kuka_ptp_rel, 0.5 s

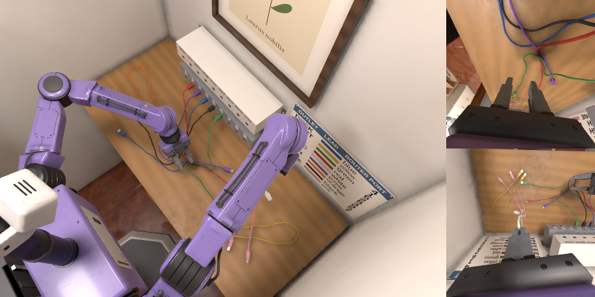R joints 142 -2 19 44 33 -123 45, 587 -151 403, 0 0 -100, -21 98 0, 4. L joints 106 55 68 113 -47 -67 -25, 462 118 108, -2 -47 -88, 100 -2 -1, 34. Torso joints 721. Base. Camera 290 -302 1220, 26 31 -91, 78 -63 1

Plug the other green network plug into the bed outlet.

R: PTP_REL {A1 -1.53, A2 2.64, A3 7.06, A4 -0.69, A5 -5.67, A6 -1.64, A7 -31.00}
R: GRIP(0.0)
